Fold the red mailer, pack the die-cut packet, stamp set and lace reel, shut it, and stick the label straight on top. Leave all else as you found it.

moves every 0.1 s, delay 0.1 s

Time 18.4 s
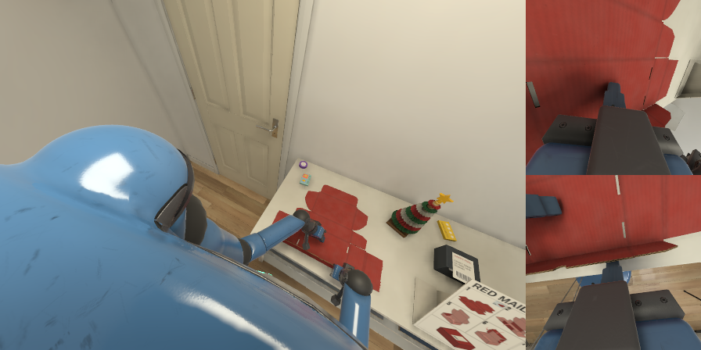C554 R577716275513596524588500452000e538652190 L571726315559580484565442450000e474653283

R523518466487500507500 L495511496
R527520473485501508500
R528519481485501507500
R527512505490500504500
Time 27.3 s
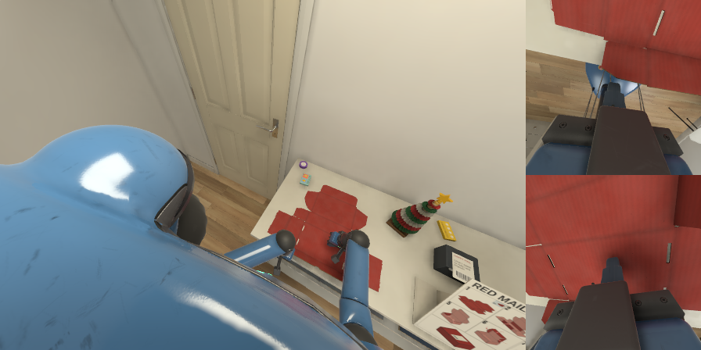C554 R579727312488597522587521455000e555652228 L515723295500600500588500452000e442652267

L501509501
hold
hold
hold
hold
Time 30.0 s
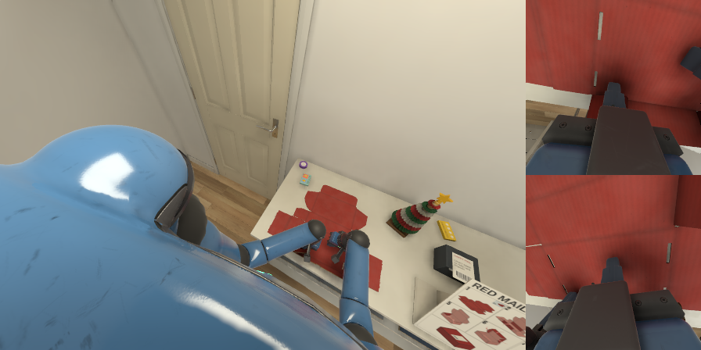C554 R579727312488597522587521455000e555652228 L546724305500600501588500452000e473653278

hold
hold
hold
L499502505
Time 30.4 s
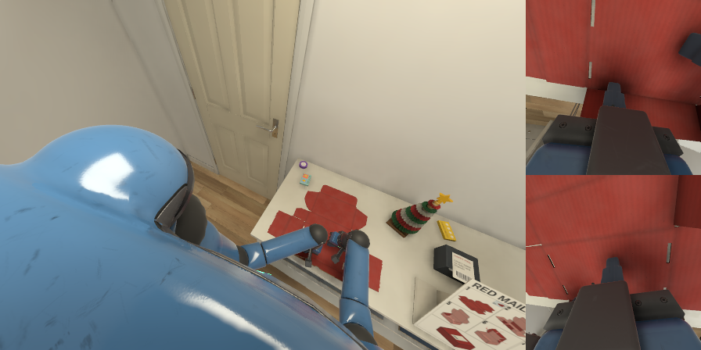C554 R579727312488597522587521455000e555652228 L547724303500600501588500452000e472653278

L494502523
L488501542
L480500548
L474500546
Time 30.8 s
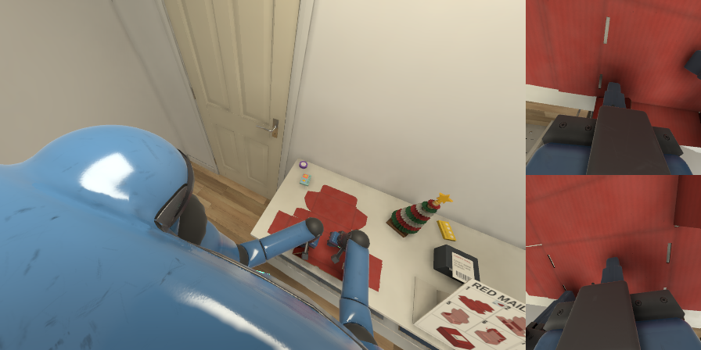C553 R579727312488597522587521455000e555652228 L542724315500600500588500452000e472653280

L478500548
L487500551
L496500554
L502502555
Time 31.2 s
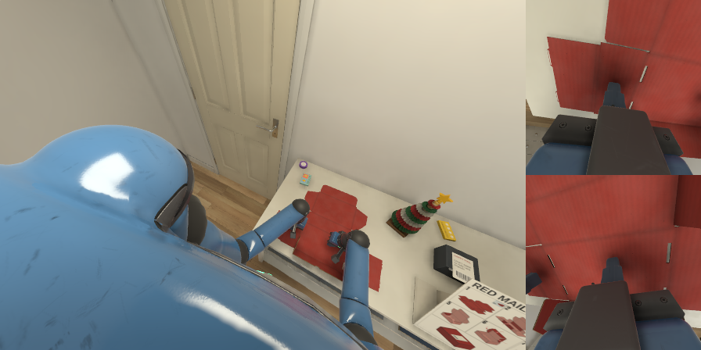C553 R579727312488597522587521455000e555652228 L534724333501600500588499452000e473653284

L507503555
L509503551
L506501532
L503500512
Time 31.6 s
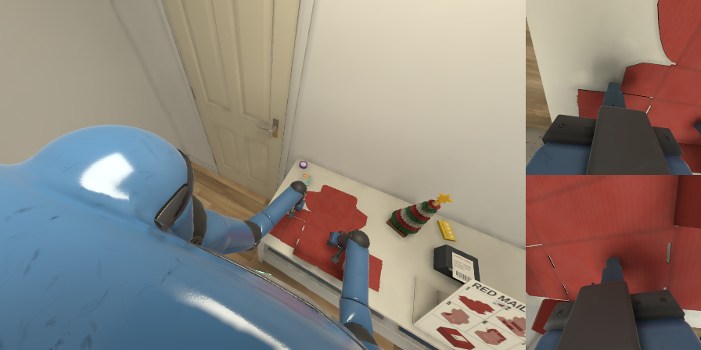C554 R579727312488597522587521455000e555652228 L536725355500600500588500452000e483648299

hold
hold
hold
hold
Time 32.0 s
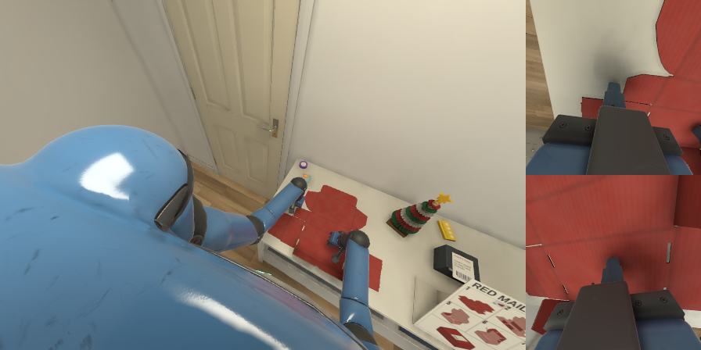C553 R579727312488597522587521455000e555652228 L536724358500600500588500452000e485647301

L502503501
hold
hold
hold
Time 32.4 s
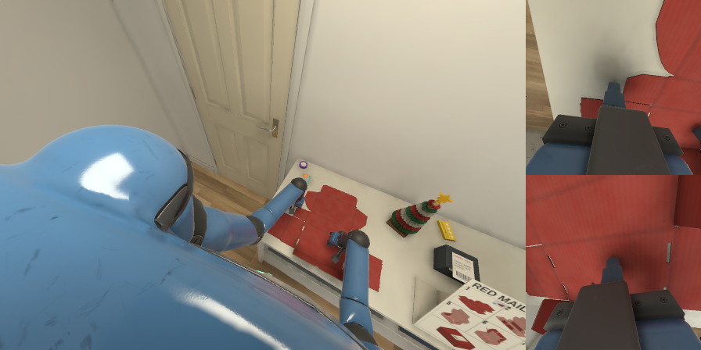C554 R579727312488597522587521455000e555652228 L536725358500600500588500452000e485647301

L506509501
L510515500
L510512499
L509505499
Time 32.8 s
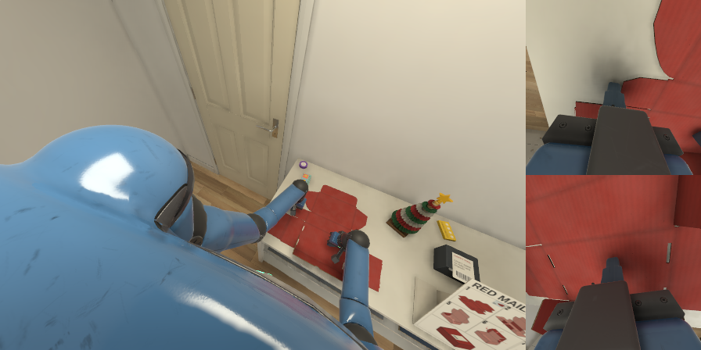C553 R579727312488597522587521455000e555652228 L538728358500600500588500452000e487646302

L508503499
L506500500
L504494500
L505486500
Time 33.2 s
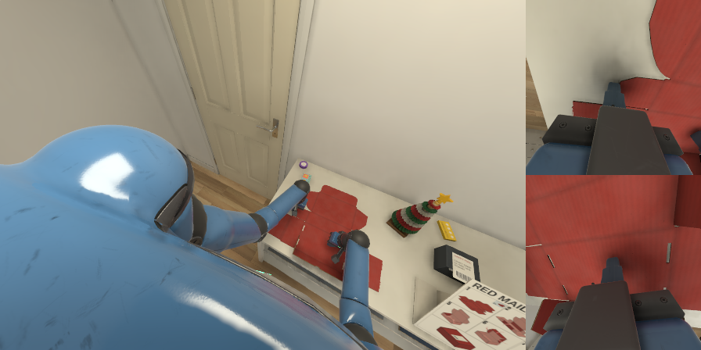C554 R579727311488597522587521455000e555652228 L540727357500600500588501452000e488645302

L507481498
L510479497
L515479494
L519480492
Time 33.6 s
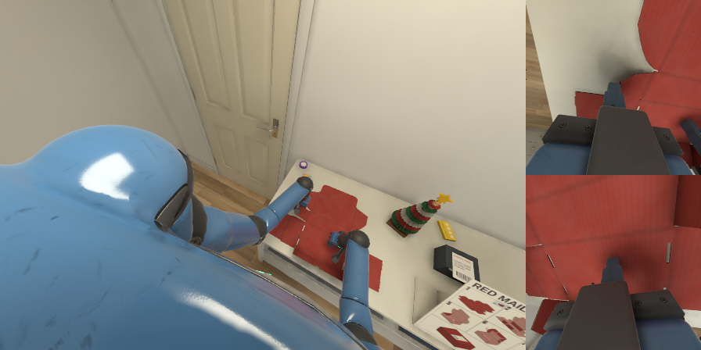C554 R579727312488597522587521455000e555652228 L543717355500600501588501452000e487646300

L523484490
L526489488
L529494487
L529497487
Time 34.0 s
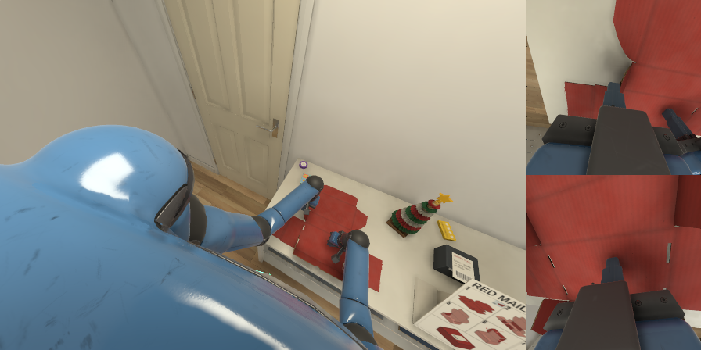C554 R579727312488597522587521455000e555652228 L551711351500600501588500452000e490645300

L529503487
L528509487
L526515488
L524522490
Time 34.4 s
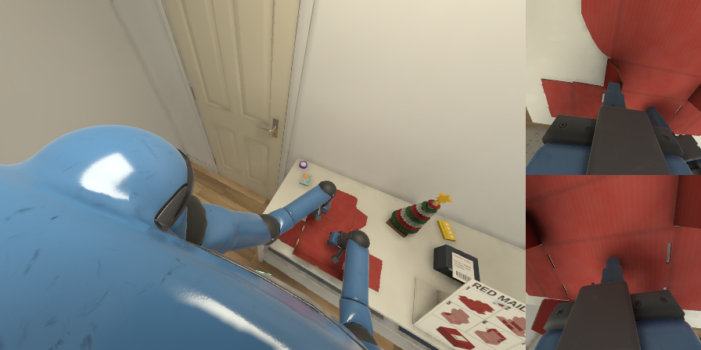C554 R579727312488597522587521455000e555652228 L563713344500600501588500452000e497642300

L523527492
L520528494
L512518497
hold
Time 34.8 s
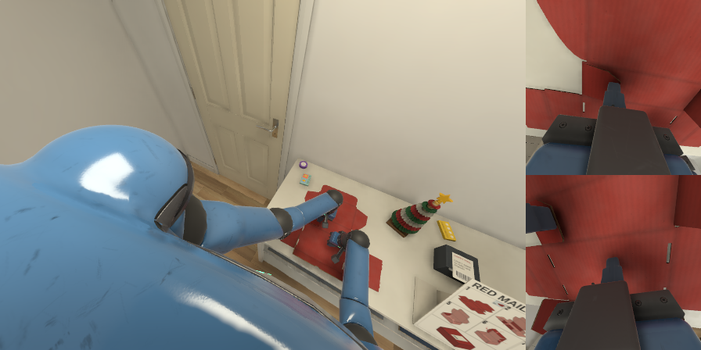C554 R579727312488597522587521455000e555652228 L571724340500600500588500452000e508636303

L501502501
hold
L501502501499500500530
hold
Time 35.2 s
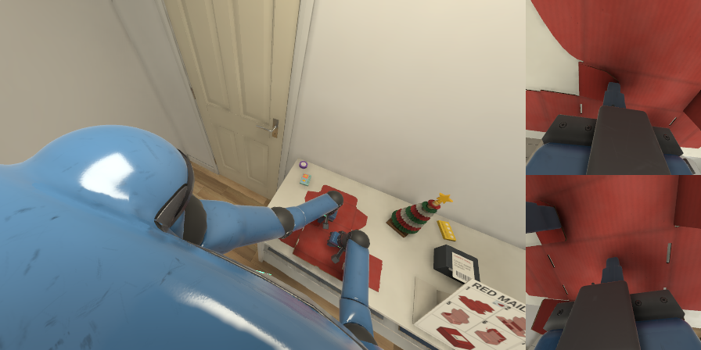C554 R579727312488597522587521455000e555652228 L572724340500600500588500452000e509635303

hold
hold
hold
hold
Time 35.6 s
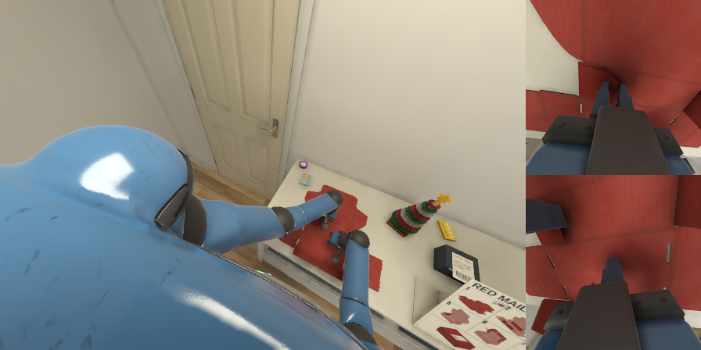C554 R579727312488597522587521455000e555652228 L572724340500600500588500452026e509634303

L500500503
L494494508
L488487512
L484488514
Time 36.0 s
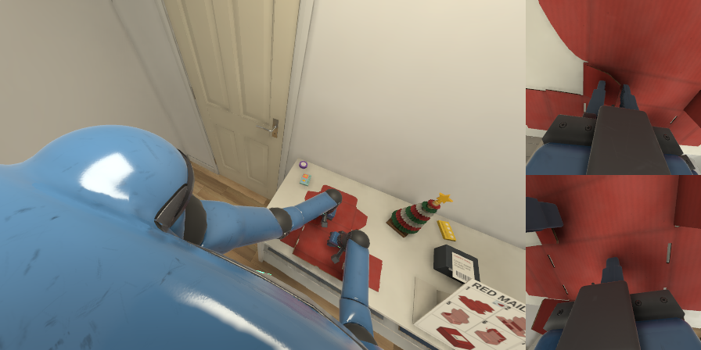C553 R578727312488597522587521455000e555652228 L569722342500600500588500452030e507636303

L482494516
L480501518
L480505518
L487506511
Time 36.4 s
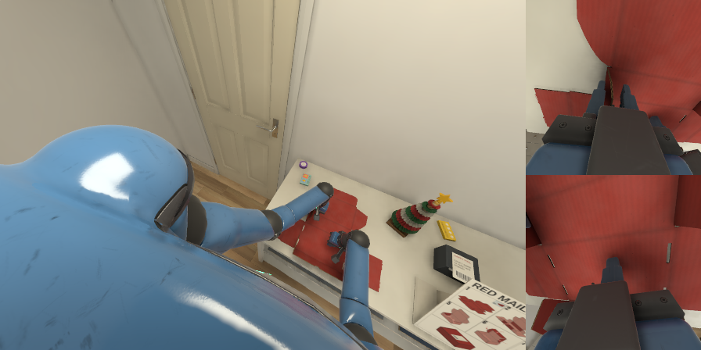C554 R579727312488597522587521455000e555652228 L561720348501600500588499452030e500640303

L497505504
hold
L502503501
L502502502
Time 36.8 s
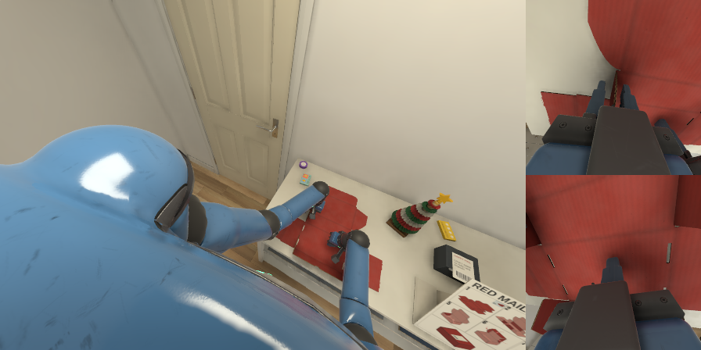C554 R579727312488597522587521455000e555652228 L558721350500600500588500452030e498641303

L502501502500500500470
hold
hold
hold
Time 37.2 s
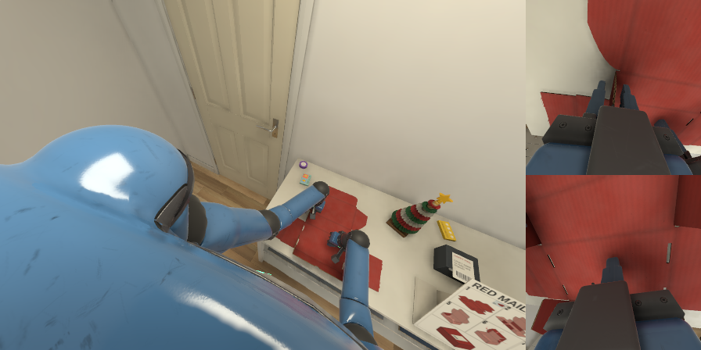C554 R579727312488597522587521455000e555652228 L559721350501600500588499452028e498641303

hold
hold
hold
hold
L499499499
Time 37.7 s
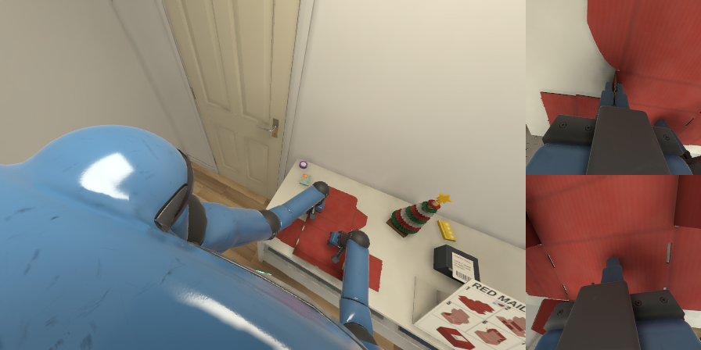C554 R579727312488597522587521455000e555652228 L559721350501600500588499452007e498641303

L496495494
L493492487500500501500
L490491481501500501500
L487493476501500500500
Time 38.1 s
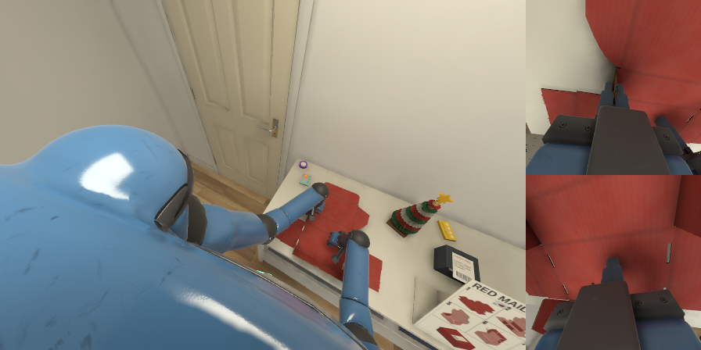C554 R578727311488597522587521455000e554652227 L556719346502600502588500452008e492645297

L486497474
L486503473500501501500
L486509473500501501500
L487514474500502501500
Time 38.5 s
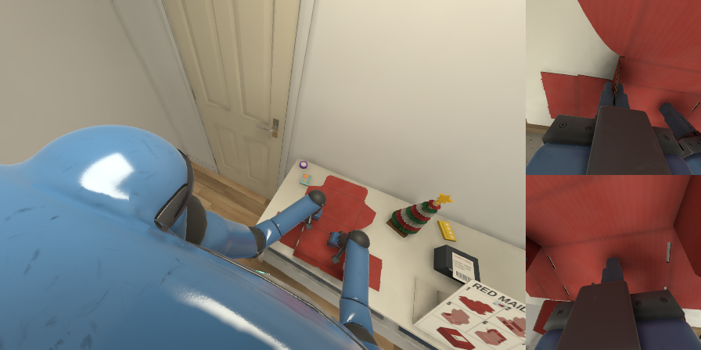C554 R579727311488597521587521455000e555652228 L552717338503600505588499453008e485649290

L489518478
L492519483499501501500
L494519488499501501500
L496519492
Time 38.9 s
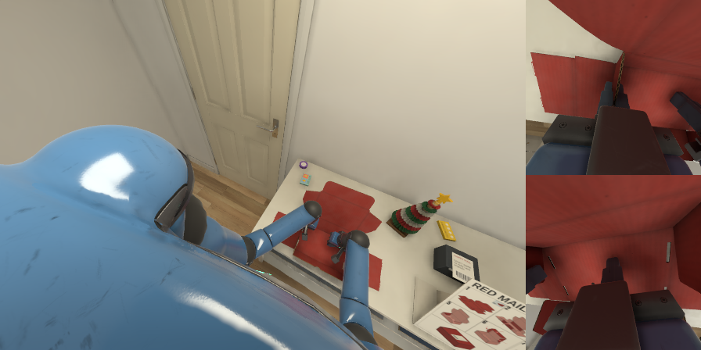C553 R579727312488597522587521455000e555652228 L548721330505600508588499453008e478652285

R501512500 L498518496
R500506500 L500516500
R500494499
R500479494
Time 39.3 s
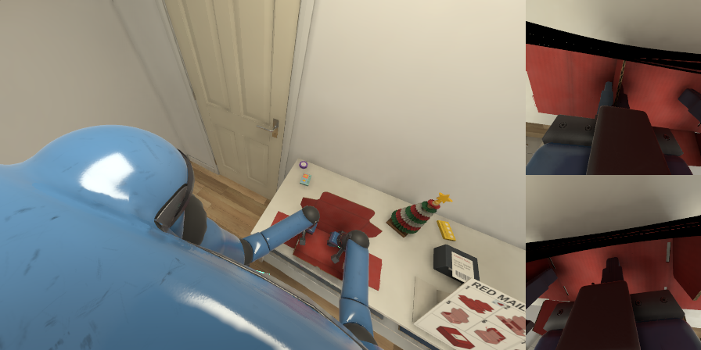C553 R579727312489597522587521455000e555652229 L546725327505600508588500452007e476653284

R502462487
R503457477501501496510 L498506499
R504460470503502490508
R505468467505502486514
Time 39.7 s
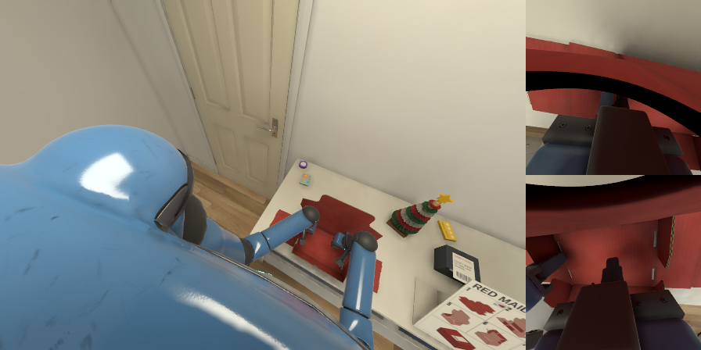C554 R578713305491597523587519455000e550653218 L546725326504600507588500452007e475652282

R506476468506503484500
R508485467508503485518
R509494464511502486500
R510503461513501488514
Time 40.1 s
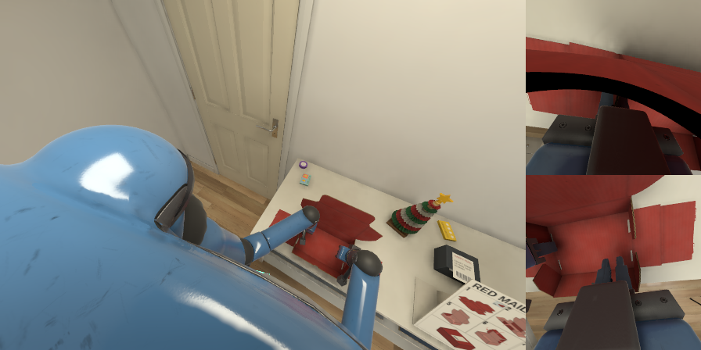C554 R581702290513594532588504452020e542654199 L546726327505600508588500452007e476652283

R510508460515501490500
R507507469512501493500
R503503486506500496500
R501501498
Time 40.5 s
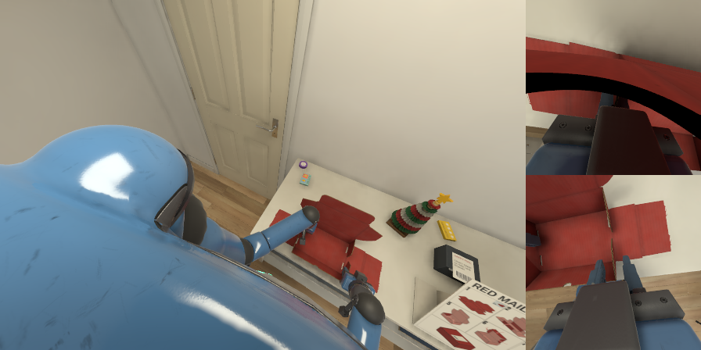C554 R584704275527583549587501452034e527647178 L546726327504600508588500452007e476652283

hold
hold
hold
hold
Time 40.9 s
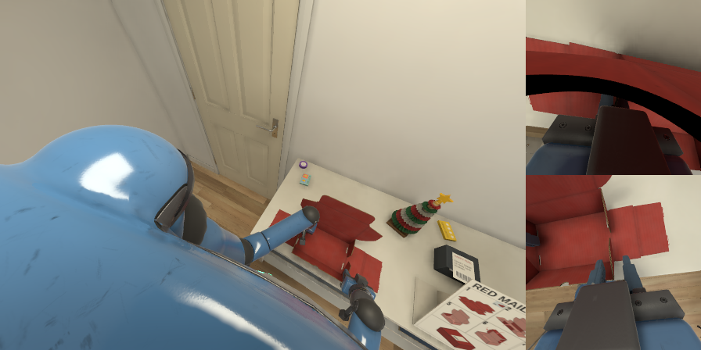C554 R584704274528582551588500452034e526646177 L546726327504600508588500452007e475652283

R501501501
hold
hold
hold
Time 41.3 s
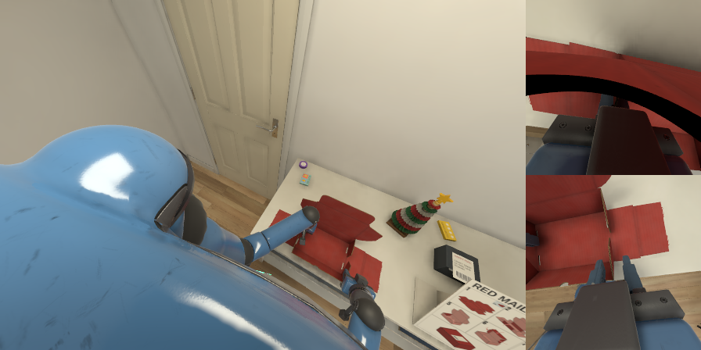C554 R585704274528582551588500452034e526646177 L546726327504600508588500452007e475652283

R503515509500502500500
R506530518500503500500
R509535522
R511534521
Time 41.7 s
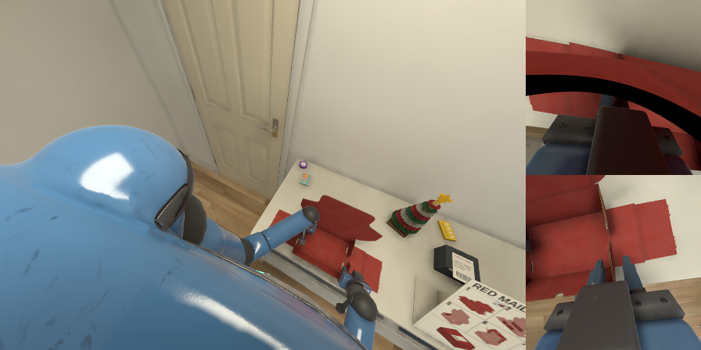C554 R587714280529582550586500449034e531649183 L546726327504600508588500452007e475652283

R510529518
R509523516
R510511518
R511499521
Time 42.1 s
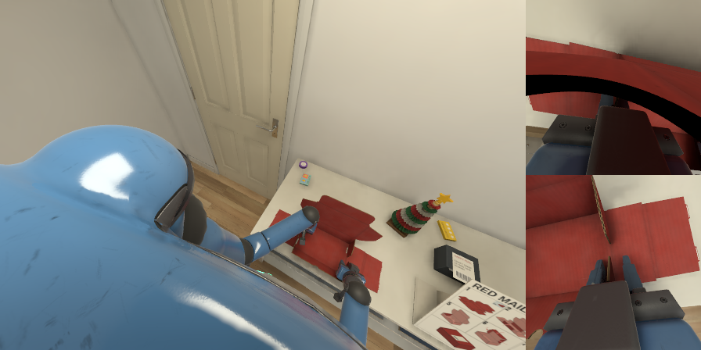C554 R592724288529582550586500450034e537652193 L546726327504600508588500452007e476652283

R512499522
R513502523
R512505521
R510506519500500500472
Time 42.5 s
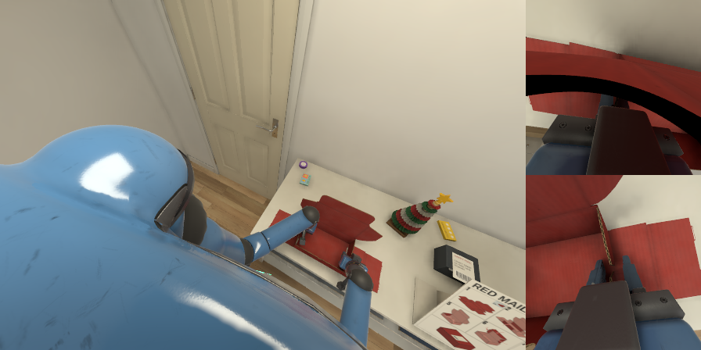C554 R596724296529582550586500450034e541654199 L546726327504600508588500452007e476652283

R505504512
R501504505
R500507502
R500510501 L499504499499500501510
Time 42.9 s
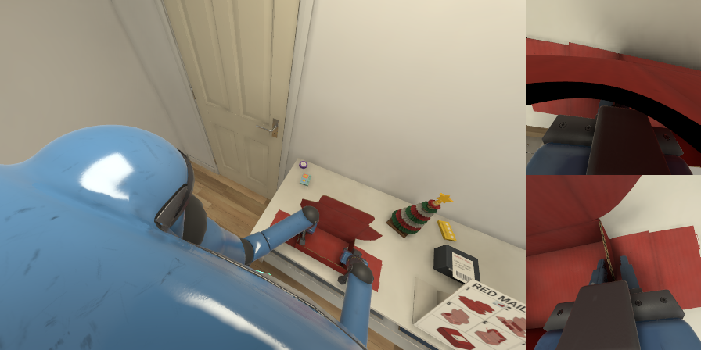C554 R598725300528582549587500450020e544654205 L546726327504600507588500452007e476652283

hold
hold
L500504500
R501509500500501499497 L502498501
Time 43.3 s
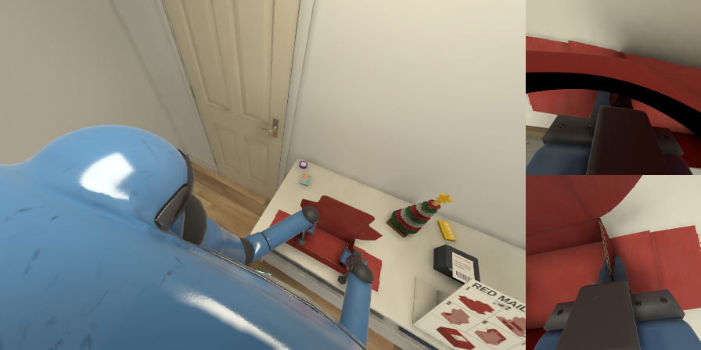C554 R598725301528582550587501450007e544654205 L545727326504600507588500452017e476652283

L501480500
L498462500499501500509
L489459505498501501500
L479464512497501502514
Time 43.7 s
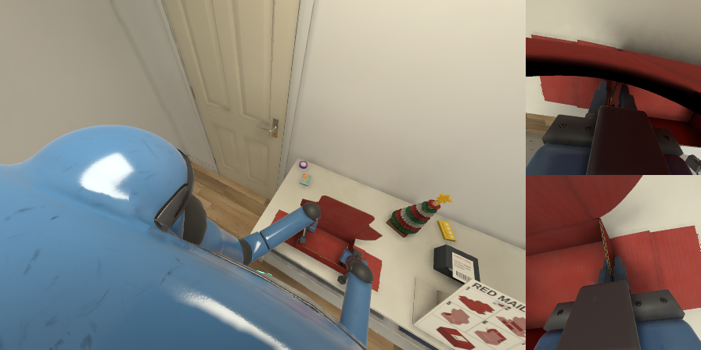C554 R598725301528582549587500450007e544654206 L543713327504600506587500451026e474653282

L471472519496501503500
L465482523495502503509
L461495524
L460506523499500502507
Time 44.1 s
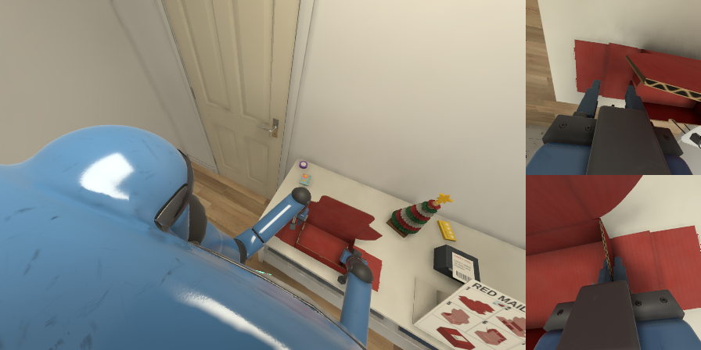C554 R598725301528582549587500450007e544654205 L531705334501600501586499449048e471653282

L460513523
L460515523500500501509
L460515523
L462517522
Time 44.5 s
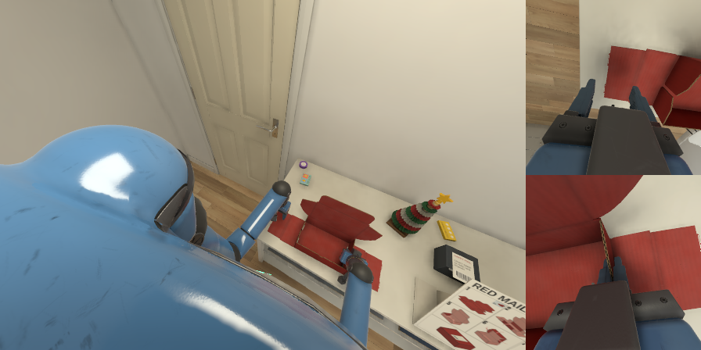C554 R598725301528582549587500450007e544654205 L512710344500600500586500449064e465654280

L469526518
L478533514
L489523508
L498508503
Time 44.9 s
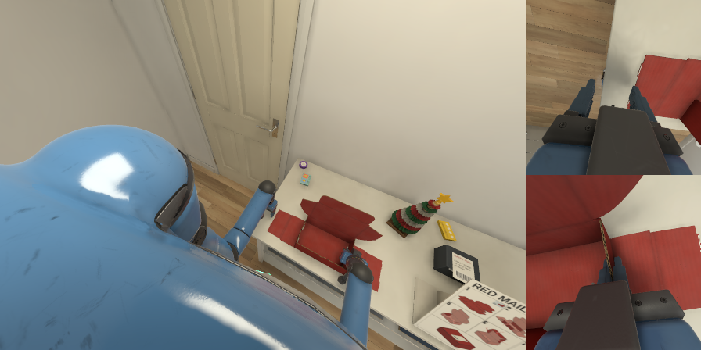C554 R598725300528582549587500450007e544654205 L500721350500600500586500450064e464654280

L501501501
L501501501
L502503501
L503511499
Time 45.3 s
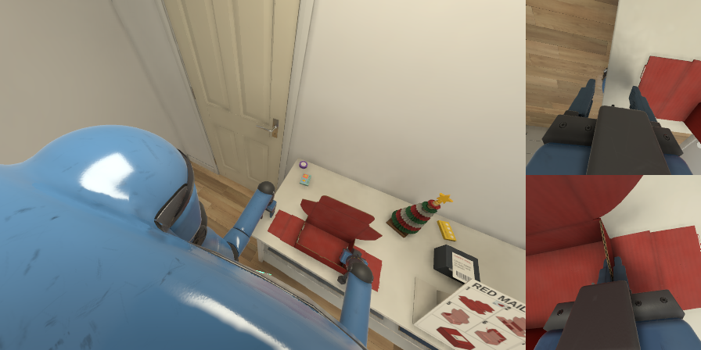C554 R598725301528582549587500450007e544654205 L500722351500600500586500450064e464654280

L503518497500499500500
L504517497
L505511498
L506505499
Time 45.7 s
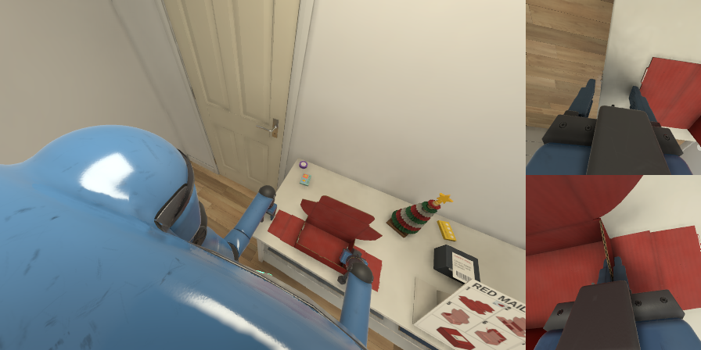C554 R598725301528582549587500450007e544654205 L501728349500600500587500450063e464654281

L508504498
R501509501 L507502498
L506500499499499499500
L505497499496499494500
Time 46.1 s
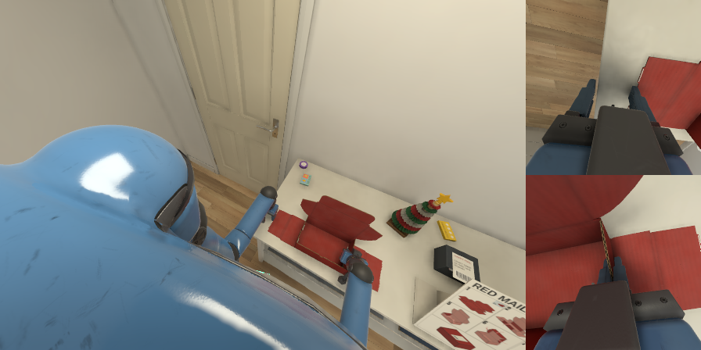C554 R599725301528582549587500450007e545654205 L502728349500600500587500450062e464654281

L506494498493500488500
L508491496491500485500
L511490495490500484500
L513491494490501483500
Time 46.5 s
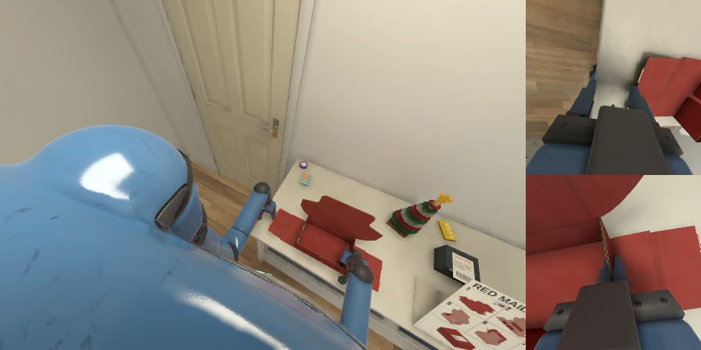C554 R599725300528582549587500450007e545654205 L504724348520597489585477452061e464654281

L515493493490501483500
L517496491490500484500
L519498490491500485500
L518498491492500487500
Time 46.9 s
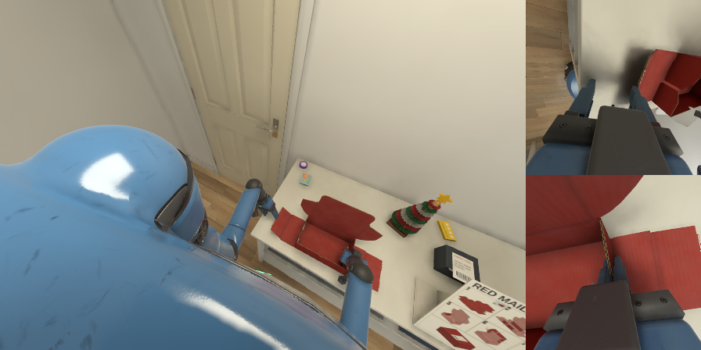C554 R599725300528582549587500450007e544654205 L509721344542588476576452457063e463654284

L517496492493500488500
L515489493494500490500
L514483494495500492500
L517480493
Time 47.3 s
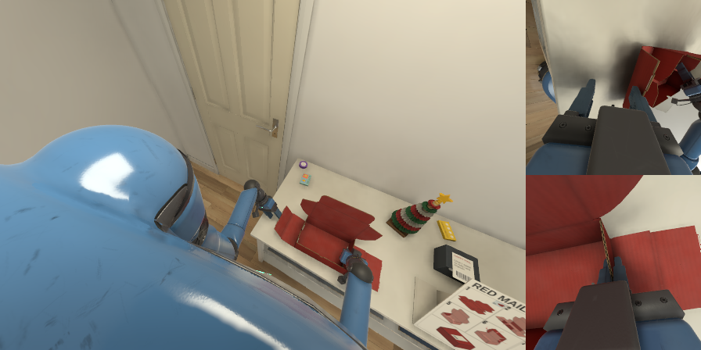C554 R598725301528582549587500450007e544654205 L515717341554578469568438461064e463654284

L521479491
L527480488501499499500
L532482486502498498500
L535486485504497498500
